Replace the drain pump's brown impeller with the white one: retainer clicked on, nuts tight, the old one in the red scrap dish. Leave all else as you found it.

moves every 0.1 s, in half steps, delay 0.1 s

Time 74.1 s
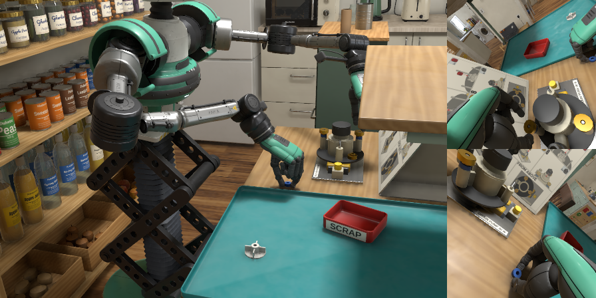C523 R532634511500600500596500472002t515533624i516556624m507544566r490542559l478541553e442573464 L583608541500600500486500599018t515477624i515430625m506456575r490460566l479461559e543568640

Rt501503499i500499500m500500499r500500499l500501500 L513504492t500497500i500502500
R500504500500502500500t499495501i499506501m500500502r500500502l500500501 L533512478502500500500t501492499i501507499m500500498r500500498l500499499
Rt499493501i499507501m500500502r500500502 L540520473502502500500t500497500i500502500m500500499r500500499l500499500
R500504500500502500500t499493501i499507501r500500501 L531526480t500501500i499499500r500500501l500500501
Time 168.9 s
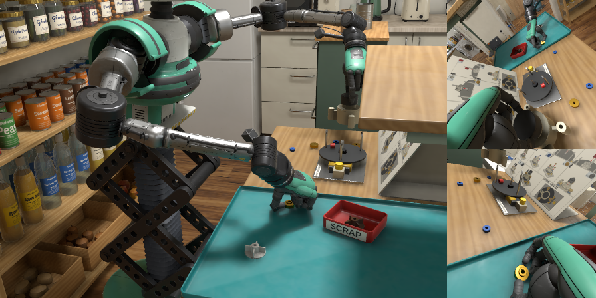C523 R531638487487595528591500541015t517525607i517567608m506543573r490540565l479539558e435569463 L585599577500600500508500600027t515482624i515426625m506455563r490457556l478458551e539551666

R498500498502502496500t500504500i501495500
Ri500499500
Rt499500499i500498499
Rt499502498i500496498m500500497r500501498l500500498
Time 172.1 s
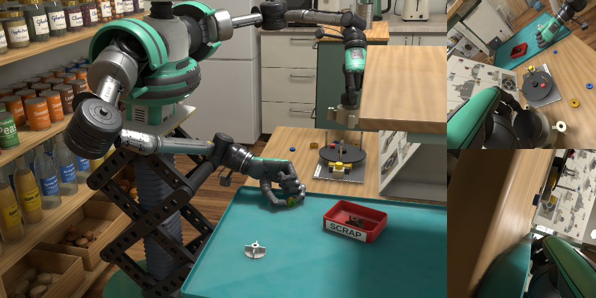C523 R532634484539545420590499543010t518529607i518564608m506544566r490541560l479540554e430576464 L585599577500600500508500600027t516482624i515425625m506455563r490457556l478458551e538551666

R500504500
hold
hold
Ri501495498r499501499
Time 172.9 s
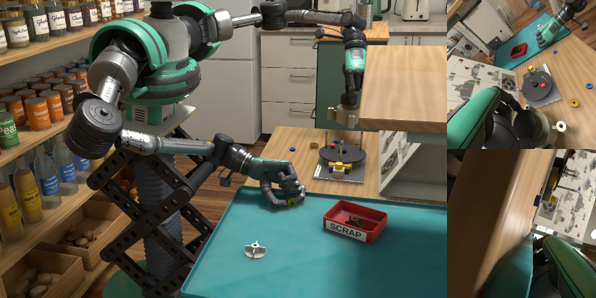C523 R532634484539545420590499543010t518529606i518564608m506544566r490542559l479541554e430576464 L585599577500600500508500600027t516482624i515425625m506455563r490457556l478458551e539551666

Rt500498500i500501500
Rt500498500i500502500
Rt500497500i500502500
Rt499496500i499504500
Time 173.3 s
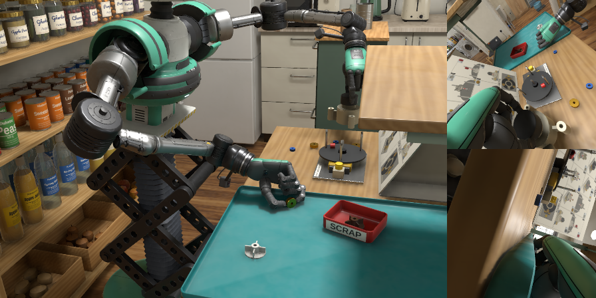C523 R532635484539546420590499544014t518526606i518566608m506544566r491542559l479541554e430576464 L585599577500600500508500600027t516482624i515426625m506455563r490457556l478458551e539551666

Rt499498500m500500503r499500502l500500502
R500498500502500500500m500499505r499499505l500499504
R500494500513502506500m500499505l500499504
R500490500527502511500m500500504r500499503l500499503
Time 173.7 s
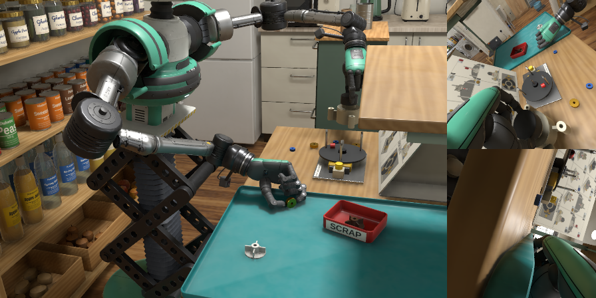C523 R532634484538549422590499543017t517524607i517569608m506543571r490541563l479540557e429575464 L585599577500600500508500600027t516482624i515425625m506455563r490457556l478458551e539551666

R500488500534502514500m500500503r500500502
R500490498534502514500r500500502l500500501
R500494498536500515500
R500496498536500515500
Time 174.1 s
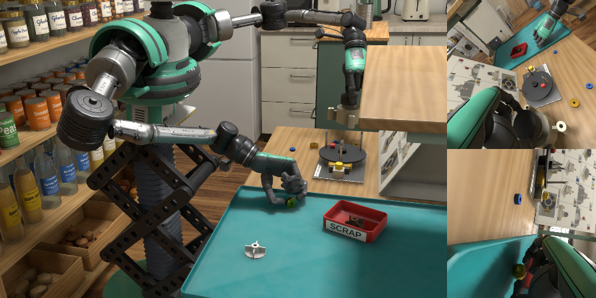C523 R531634485531570436591499542017t517524606i517569608m506543574r490541566l478539559e426570463 L585599577500600500508500600027t516482624i515425625m506455563r490457556l478458551e538551666

R500496498534500514500 Lt501474494
R500498498534500514500
R500498498536500515500
R500498498536500515500
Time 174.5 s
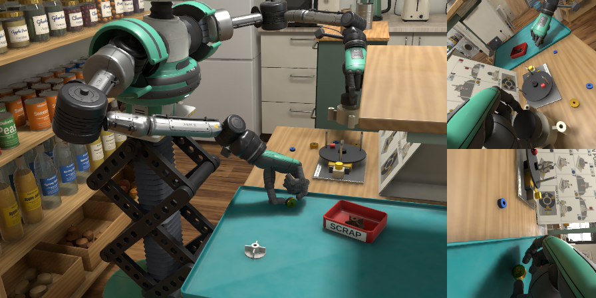C523 R531634485522587455591498542017t517524606i517569608m506543574r490541566l478539559e425566463 L585599577500600500508500600027t516483624i515426625m506455563r490457556l478458551e539551666

R500498498536500515500 Lt501475494i502524494
R500500498536500515500
R500502498536500515500
R502500500536500515500 Lt501476494i504523494
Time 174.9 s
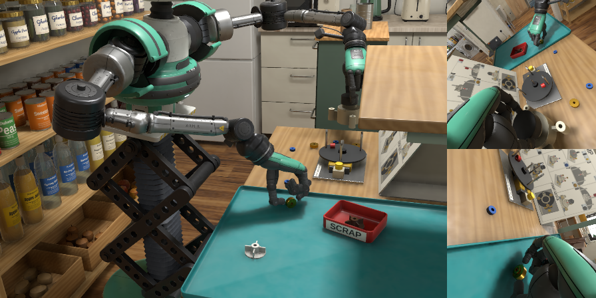C523 R531634485512597478591498541017t517524606i517569608m506543574r490541566l478539559e425565463 L585599577500600500508500600027t516482624i514425625m506455563r490457556l478458551e539551666

R500500500536500517500 Lt501477495i504522495
R500502500536500517500 Lt501478495
R500502500536500515500e520500499 Lt501476495i503524494
R500504500536500515500 Lt502475494
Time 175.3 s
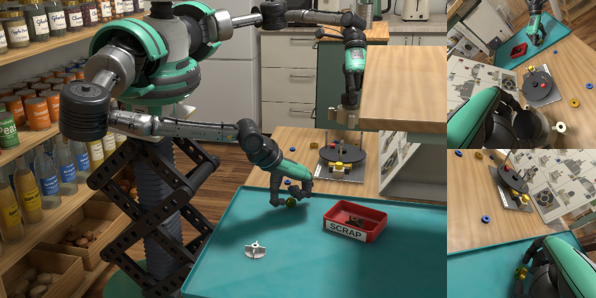C523 R531635486501600503591498541017t517524606i517569608m506543574r490541566l478539559e429566462 L585599577500600500508500600027t515483624i515425625m506455563r490457556l478458551e538551666

R500502498534500514500 Li503525493
R500504502534500514500 Lt502474494
R500504500536500515500 Lt502473494i503526493
R500506500534500514500 Lt502472493i503527492
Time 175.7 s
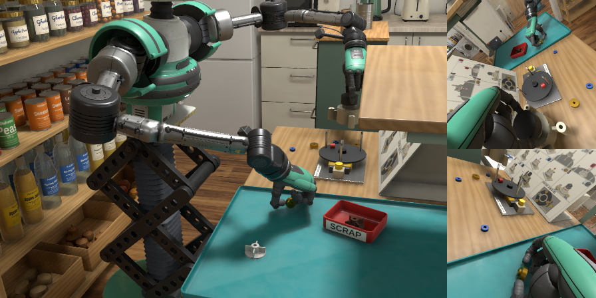C523 R531636486490596528592498540017t517524606i517569608m506543574r490541566l478539559e434568463 L585599577500600500508500600027t515482624i515425625m506455563r490457556l478458551e538551666

R500502500521500509500
hold
Lt502474493i504525493
hold
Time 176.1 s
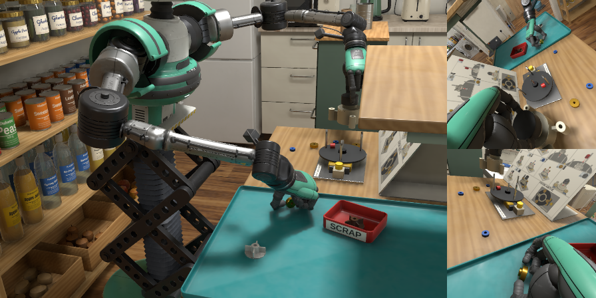C523 R531636487486592536592498540017t517524606i517569608m506543574r490541566l478539559e436570463 L585599577500600500508500600027t515482624i515426625m506455563r490457556l478458551e539551666

Lt502475494i504524494
Lt501474494i503525493
R502502496 Lt502473494i503527493
R505502493
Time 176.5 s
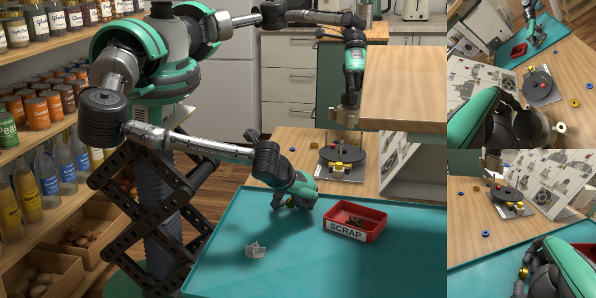C523 R531636486486592536592498540017t517524606i517569608m506543574r490541566l478539559e436570463 L585599577500600500508500600027t515482624i516425625m506455563r490457556l478458551e539551666

hold
Lt502474494i502526493
hold
Lt502475494i502524494
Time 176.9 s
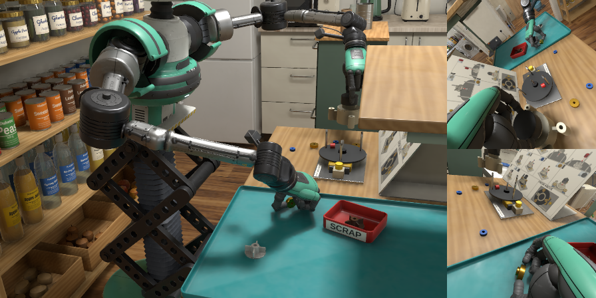C523 R531636486486592536592498540017t517524606i517569608m506543574r490541566l478539559e437570463 L585599577500600500508500600027t515482624i515426625m506455563r490457556l478458551e539551666

Rt500501500i500499500 Lt502477495i503522495
Rt501505500i501494500 Lt502478495i503521495
Lt502479495
Ri501494500 Li503520495
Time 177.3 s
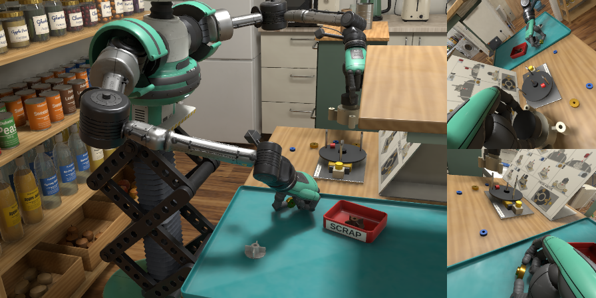C523 R531636486486592536592498540011t517528607i518565608m506543574r490541566l478539559e437570463 L585599577500600500508500600027t515482624i515425625m506455563r490457556l478458551e539551666

Rt500498500i500499499 Lt502478495i503522495
Rt500500499i500497498r500500499 Lt502475494i503524493
Rt500503498i501496497m500500497r500500497l501500498 Lt502472493i503527492
Rt500506498i501495498
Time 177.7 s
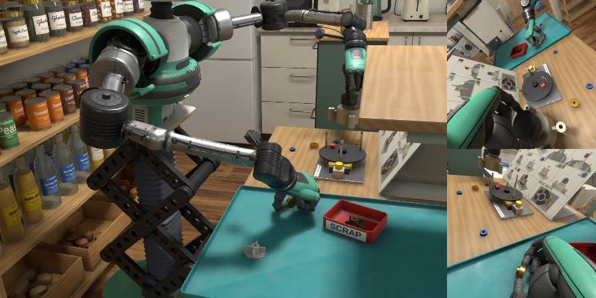C523 R531636486486592536592498540011t517528606i518563607m507543573r490541565l479539559e437570463 L585599577500600500508500600027t515483624i514426625m506455563r490457556l478458551e539551666

Rm500500497r500500497l501501497
R500494500491500495500t501505498i501494498m500500497r500500497
R500488500477500489500t501505498i501493498m500500497r500500497l500500498 Lt502473493i505525493
R498488500466500486500m500500497r500500497l500500498 Lt501474494i504524494
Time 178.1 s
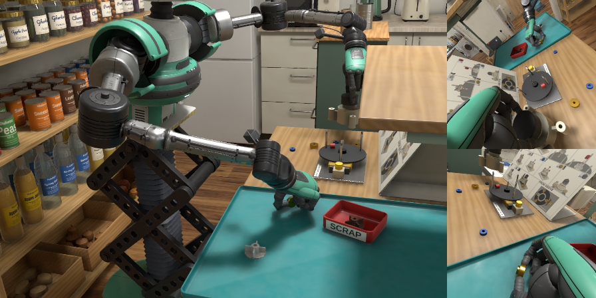C523 R532636485490595530592498540009t518529606i518563608m507543569r490541561l479540555e435569463 L585599576500600500508500600027t515483624i515426625m506455563r490457556l478458551e539551666

R498492502462500485500t500505498m500500497l500500498
R498496502462500483500m500500497r500501497l500501498
R500496500462500483500
R498498500462500483500m500501497r500501498l500501498
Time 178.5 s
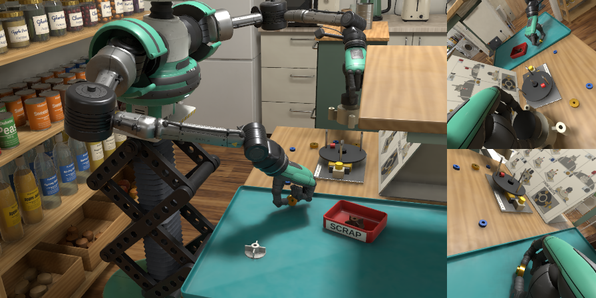C523 R532635484501600503591498541009t518529607i518563608m507543565r490541558l478541553e429566462 L585599577500600500508500600027t515483624i515426625m506455563r490457556l478458551e539551666

R500498502462500485500 Lt502476494i503523494
R498498502462500485500
R500498502460500483500m500501499r499501499 Lt502476495
R498500502460500483500
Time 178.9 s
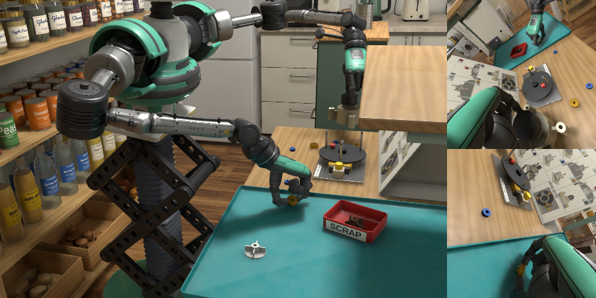C523 R532634484513596476591498542010t518529607i518563608m507545563r490542557l478541552e426565463 L585599577500600500508500600027t515483624i515426625m506455563r490457556l478458551e539551666

R498500502460500483500 Lt502475494i503524494
R500498500462500483500
R500500500462500483500
R500500502460500483500
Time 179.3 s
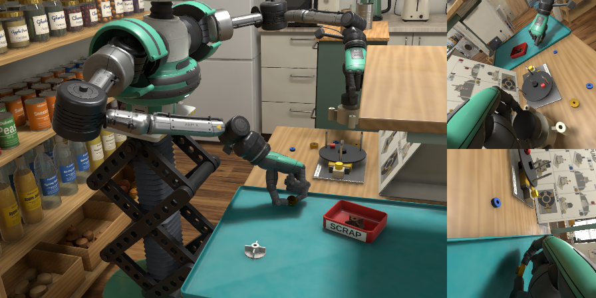C523 R532634483524584452591498542010t518529607i518563608m507545562r490542556l478541551e425566463 L585599577500600500508500600027t515483624i514426625m506455563r490457556l478458551e539551666

R500500502460500483500
R500500500460500483500
R500502500462500483500
R500506502464500485500
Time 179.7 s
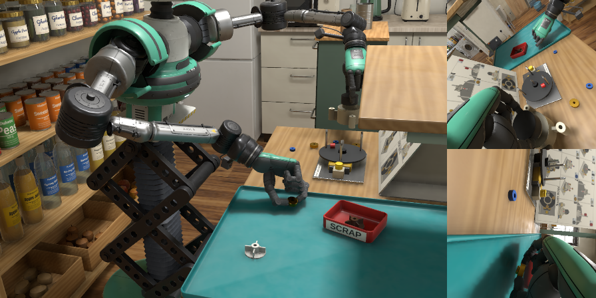C523 R533634483533564431591498542010t518529607i518563608m507545562r490542556l478541551e427570463 L585599577500600500508500600027t515483624i514426625m506455563r490457556l478458551e539551666

R500514502467500488500
R500514500477500491500
hold
R498502500
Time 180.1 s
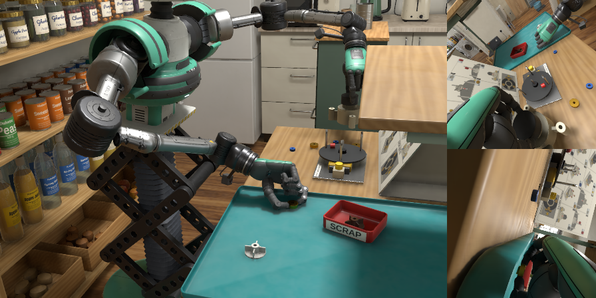C523 R533635483537550422590499543010t518529607i518563608m507545562r490542556l478541551e430575464 L585599577500600500508500600027t515483624i514426625m506455563r490457556l478458551e539551666

hold
Rr500501499
Rt500502499i501496499
R498502498500498500500t500499500i500499500r500499500
Ri500501500r500499500
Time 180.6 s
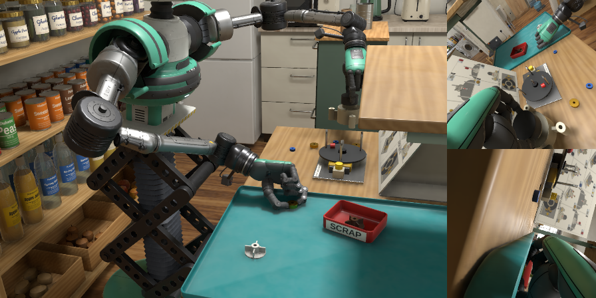C523 R533635483537550422590499543010t518529607i518563608m507545562r490543556l478541551e430575464 L585599577500600500508500600027t515483624i514426625m506455563r490457556l478458551e538551666

R500500498t500498500i500502500
Rt500497500i500502500
Rt500496500i500503499
R500490502502500500500t500498500
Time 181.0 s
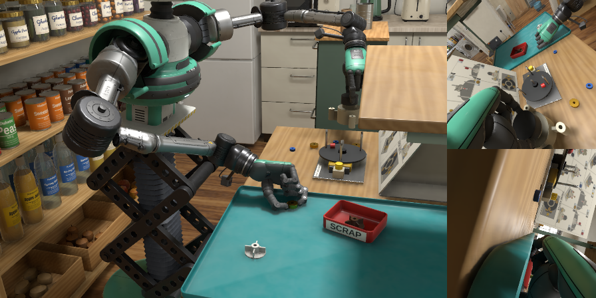C523 R533636482538550422590499543014t518526607i518566609m507545562r490542556l478541551e429574464 L585599577500600500508500600027t515483624i514426625m506455563r490457556l478458551e539551666

R500474504504502500500m500499505r500499502l500499501
R501466508509498505500t500501500m500498507r500499506l501498505
R502468512517492510500m500498507r500499505l501498505
R504466519525486513500m500500506l500500502
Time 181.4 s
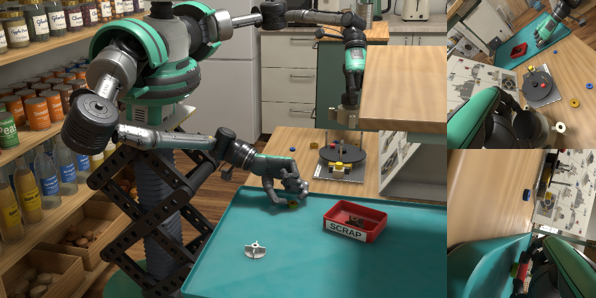C523 R533631484537555425590499544016t518525607i518568608m507543568r490541560l478540555e428571463 L585599577500600500508500600027t515483624i514426625m506455563r490457556l478458551e539551666

R505462525528482516500m500500505r500500502l500500502
R508456533530480518500r500500502
R513456544530478518500r500500502
R518460549530478518500r500500502l500500502
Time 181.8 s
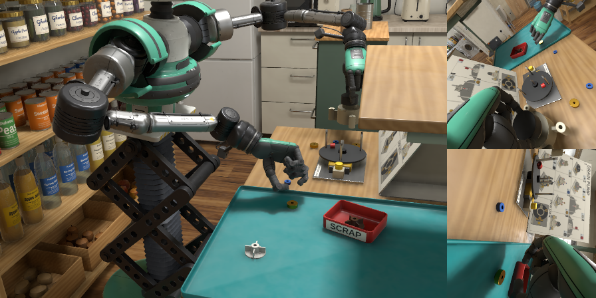C523 R534624490538572442583500555015t518526607i518568608m507543574r490540563l478539557e425566463 L585599577500600500508500600027t515483624i514426625m506455563r490457556l478458551e539551666

R522470551530480520500r500500502e529488496
R524478551528480522500r500500502
R527484554523478525500l501500501
R530488562523478527500
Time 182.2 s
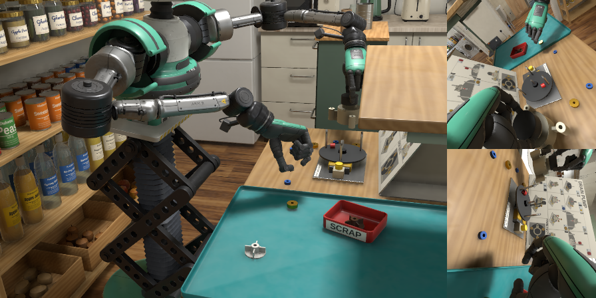C523 R538618501534586462574500567015t518526607i518568608m507543574r490540565l478539559e433564462 L585599577500600500508500600027t515483624i514426625m506455563r490457556l478458551e539551666

R535486573523478525500
R538484579523478525500
R540486580521476527500
R540486580521476527500
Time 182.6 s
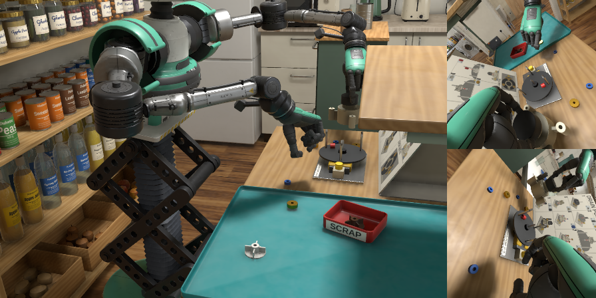C523 R545616517521596481562502578015t518526607i518568608m507543574r490540566l479539560e452566465 L585599577500600500508500600027t515483624i514426625m506455563r490457556l478458551e539551666

R540486580521478525500e593504534
R537488573521480525500e586504537
R534488565521478525500e581508542
R535494561519480525500e577512548
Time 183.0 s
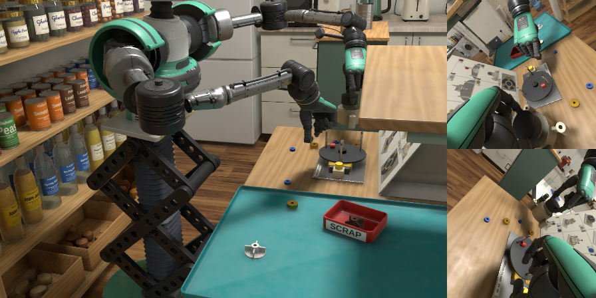C523 R553614533504600497548501588015t518526607i518568608m507543574r490540566l479539560e470568473 L585599577500600500508500600027t515483624i514426625m506455563r490457556l478458551e539551666

R541492558517482522500
R552498553513482522500
R562506550511482524500
R554520539508486519500
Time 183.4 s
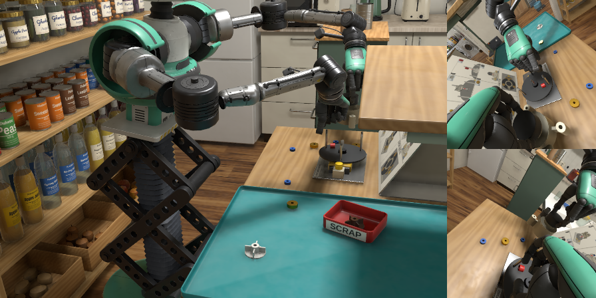C523 R562613545487599507536498593015t518526607i518568608m507543574r490540566l479539560e488570488 L585599577500600500508500600027t515483624i514426625m506455563r490457556l478458551e539551666

R531536522505494511500
R511548505
R502550498
R500536496
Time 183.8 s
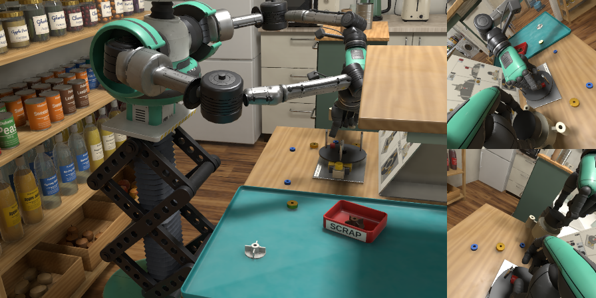C523 R567621549479597510531498595015t518526607i518568608m507543574r490540566l479539560e493573496 L585599577500600500508500600027t515483624i514426625m506455563r490457556l478458551e539551666

R500516500
hold
R500500500
Lt501476494i504523494
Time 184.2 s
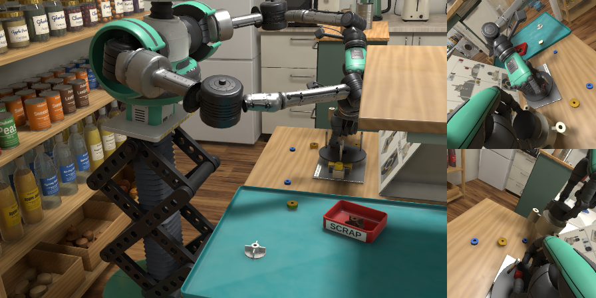C523 R567624549479597509532498595015t518526607i518568608m507543574r490540566l479539560e493574497 L585599577500600500508500600027t515483624i514426625m506455563r490457556l478458551e538551666

Rt500501500
R502508502500496500500i500499500
R505522507500492500500t500504499i500496499m500500499r500500499l500500499 Lt502474494i502525493
R507530509t500501500i500499500m500501500r500499500l500499500 Lt503472493i503527492
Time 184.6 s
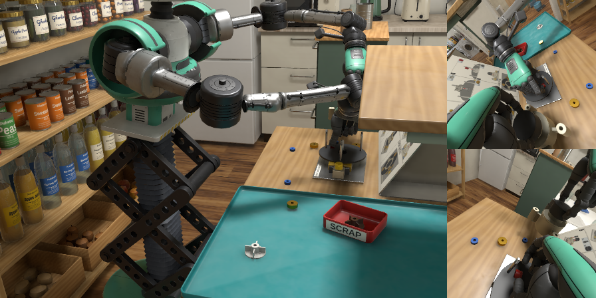C523 R568625549479597509530498595014t518527607i518567608m507543574r490540566l479539560e494575499 L585599577500600500508500600027t514483624i516426625m506455563r490457556l478458551e539551666

R503528504500496500500t500503499i500498499m500500499r500500499l500500499 Lt503471493
R500518500t499500500i500500501m500500501r500500501l500500501 Lt503472493
Ri500498500m499500500r500501500l500501500
Rt500502500i501496499m500500498r500500498l500500498
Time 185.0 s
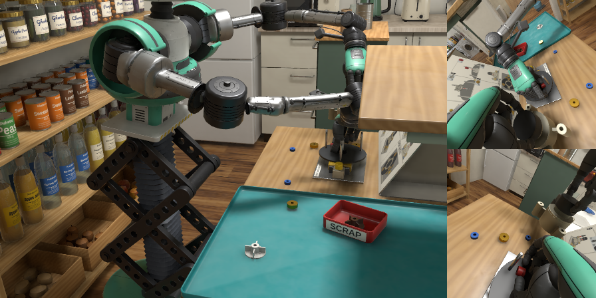C523 R569630550479597509528497596010t518530605i518566608m507543574r490540566l479539559e495577501 L585599577500600500508500600027t514482624i517426626m506455563r490457556l478458551e539551666

Rt500498501i500501500m500500501r500500501l501500500
Rt500498502i500502501m500500501r500500501 Lt504471493
Ri499502501l500500501 Li502528492
Rt499497502 Lt505471493
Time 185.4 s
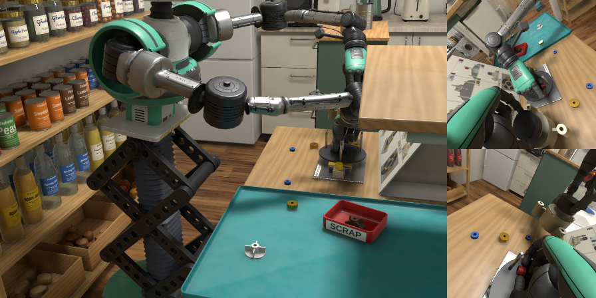C523 R569630550479597509528498596010t518530605i518565608m506543574r490540566l479539559e495576501 L585599577500600500508500600027t514482624i517426626m506455563r490457556l478458551e539551666

Rt499497502 Lt504472493i501527492
hold
Rt499497502 Lt503474493i503525493
Lt502475494i504523494
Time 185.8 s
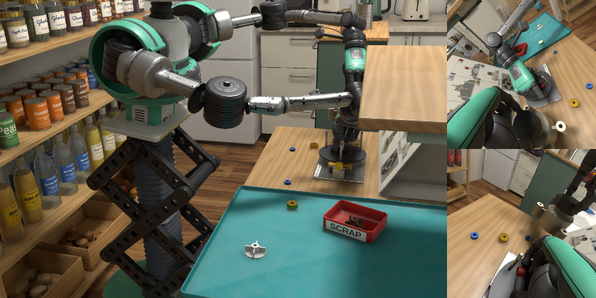C523 R569630550479597508527498596011t518529606i517566608m506543574r490540566l478539559e495576501 L585599577500600500508500600027t516483624i514426625m506455563r490457556l478458551e539551666

Lt501476495i504522495
Rt499497502
Rt500501501i501496500
R500504498t500503501i501495500
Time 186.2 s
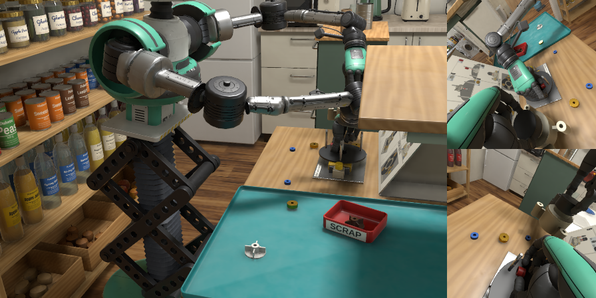C523 R569630550479597508527498596011t518529606i517565608m506543574r490540566l478539559e495576501 L585599577500600500508500600027t516483624i516425625m506455563r490457556l478458551e539551666

R500502500t500504500i501495500
Ri500495500e502494500
Rt499503500i500495500 Lt501475494i502524494
R500502500t500498500i500499499
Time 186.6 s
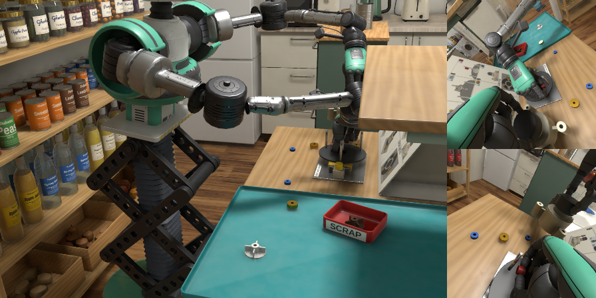C523 R569630550479597508527498596004t518532606i518559608m506543574r490540566l478539559e495575501 L585599577500600500508500600027t516483624i516425625m506455563r490457556l478458551e538551666

Rt500500499i501498498m500500499r500500499
Rt500503498i501496497m500500497r500500497l501500497
R500498500
R500488500t500505499i500495498m500500497r500500497 Lt501476495i503523495
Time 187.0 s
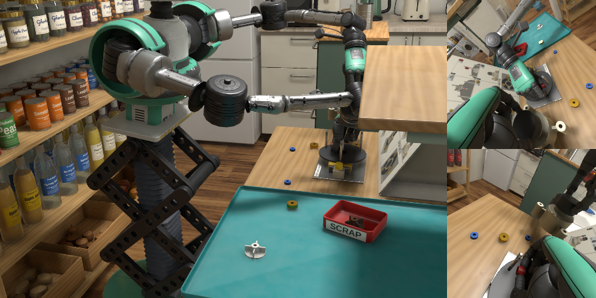C523 R569630550479597508527498596003t518533605i519558607m506543572r490540564l479539558e495576501 L585599577500600500508500600027t516483624i514426625m506455563r490457556l478458551e538551666

R500470500499502496500m500500497r500500497l501500498
R500446500496504487500i501494498m500500497l501501498 Lt501477495i504522495
R496430500492504481500m500500497r500500497l500500498 Lt501479495i504521495
R487428494491504477500m500500497l500500498 Lt500481496i503520496
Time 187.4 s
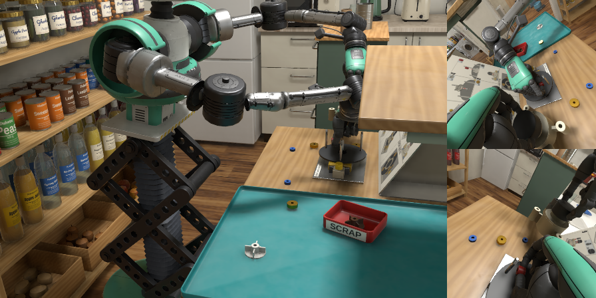C523 R569622550485599507529498596003t518533606i518558608m506543568r490540561l479540555e493572496 L585599577500600500508500600027t516482624i515425626m506455563r490457556l478458551e538551666

R476442485491506473500m500500497r500501497l500500498e454472432
R457468472490508468500 Lt501478495i502522494
R438492464486506466500m500501498r500501498l500501498 Li503523494
R428504461484506464500 Lt502478495
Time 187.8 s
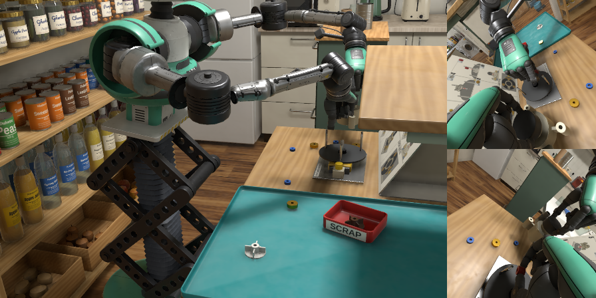C523 R564613546506600499533499594003t518533606i518558608m506544565r490541558l479540553e480568480 L585599577500600500508500600027t515482624i514425625m506455563r490457556l478458551e539551666

R428508461486506464500 Lt502477495
R430506461486506464500m500501499r499501499l500501499 Lt502475494i503524494
R434506463484504466500 Li503525493
R441512468484504466500 Lt502474494
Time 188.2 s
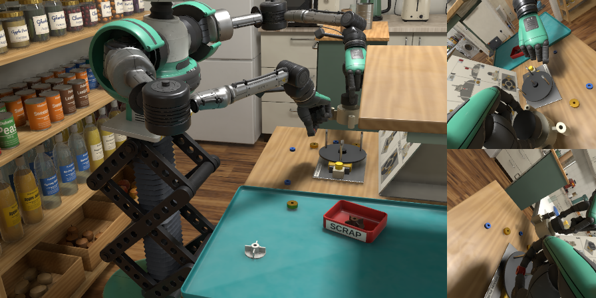C523 R550614537532594489537499593003t518533606i518558608m506545563r490542556l478541551e459568467 L585599577500600500508500600027t515482624i515425626m506455563r490457556l478458551e539551666

R453516476484506466500
R464522481484506466500
R472530484482504466500
R477540487482504466500
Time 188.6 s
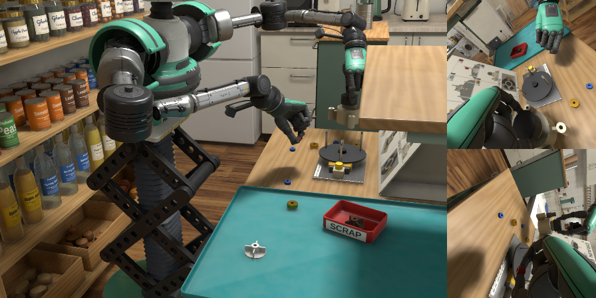C523 R542617532553582478540499592003t518533606i518558608m506545563r490542556l478541551e444569464 L585599577500600500508500600027t515482624i515426625m506455563r490457556l478458551e539551666

R485544492482504464500
R493546495480504463500
R496548498480504463500
R498548500480504463500
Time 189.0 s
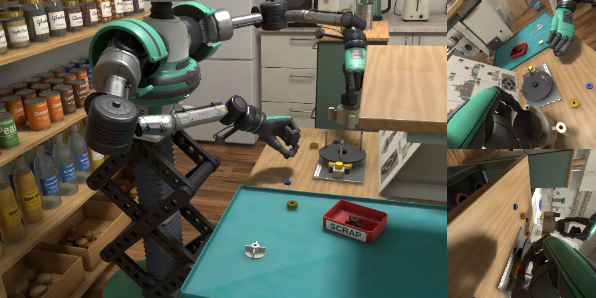C523 R539626530571563467543499590003t518533606i518558608m506545563r490542556l478541551e438578465 L585599577500600500508500600027t515482624i515426625m506455563r490457556l478458551e539551666

R500546500480504465500 Lt503475494i503524494
R500538500483502472500
R500530500488502480500
R500524502
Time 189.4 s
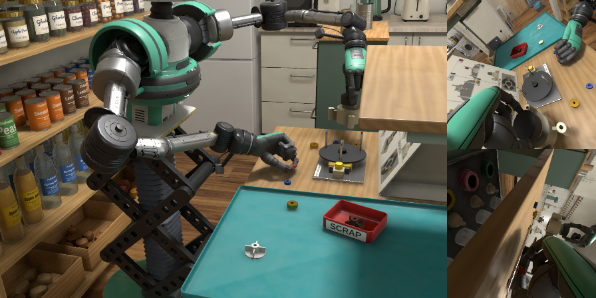C523 R540634530581542460545499589003t518533606i518558608m506545563r490542556l478541551e435588468 L585599577500600500508500600027t515483624i516426626m506455563r490457556l478458551e539551666

R500518500499500496500
R500510500 Lt502473494i502525493
hold
R500506500 Lt503473493
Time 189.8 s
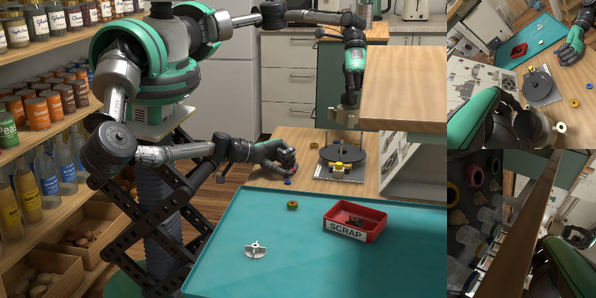C523 R540636530582539459545499589003t517533606i518558608m506545563r490542556l478541551e434589469 L585599577500600500508500600027t515482624i515426625m506455563r490457556l478458551e539551666

Lt502474494
Rt501503498i501497499r500501500 Lt502476494i503523494
R500502500t500501500i500499500r500501500 Lt502477495i503522495
R500500498500498502500t500499500i500501500r500499500 Li503521495
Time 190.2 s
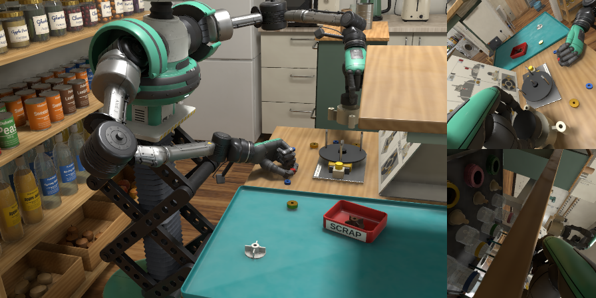C523 R540636530582539459545499589003t517533606i518558608m506545563r490543556l478541551e434589469 L585599577500600500508500600027t516483624i515426625m506455563r490457556l478458551e539551666

Rt500498500i500501500r500499500 Lt501478495
R500500500498498500500t500498500i500502500
R500500500t500497500i500502500
R500498500500500500500t500494500i499507500m500499502r500500502l500499501 Lt501477495i503522495
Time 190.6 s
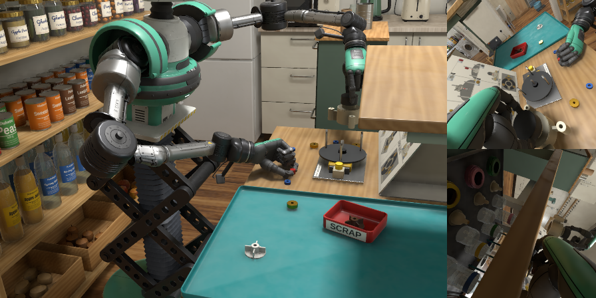C523 R540636530583539460544499590007t517531606i518560608m506545563r490542556l478541551e434589469 L585599577500600500508500600027t516483624i515425625m506455563r490457556l478458551e539551666

R500488500502502502500t500495500i499508500m500499505r500500504l501497503 Lt501476494i503523494
R500476500501504504500t500499500i499508500m500500506r500499503l501498505
R502470500503502506500i500502500m500500506r500499506
R500470500507502511500i500499500m500500505
